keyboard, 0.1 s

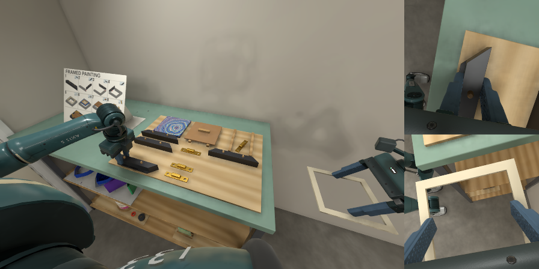R 394 363 209, -47 87 16, 33 0 94, 105. L -315 427 388, -19 98 8, 33 -1 95, 24. Base. Camera 462, 0 62 78, 100 0 0

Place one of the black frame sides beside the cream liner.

R> z3 L> d1 r12 s1 x9
